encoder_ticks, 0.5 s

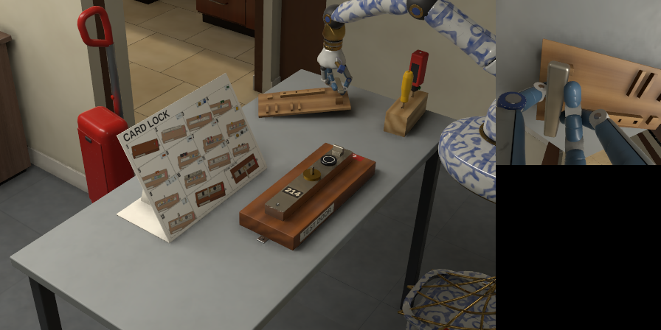R joints -13 54 -21 69 20 61 -31, 646 13 73, 0 0 -100, 93 36 0, 50, tips 0 -42 148, -21 -8 129, 26 -22 121. Torso joints 584. Base. Camera -385 1779 1151, 51 -65 -56, -79 -61 0
1904,2663,1810,2829,2270,2736,1694,50,0,-42,148,-21,-8,129,26,-22,121,584,0,0,2048

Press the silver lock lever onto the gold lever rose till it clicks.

1922,2636,1835,2873,2242,2711,1574,48,-1,-28,145,-32,-26,107,23,-15,128,584,0,0,2048
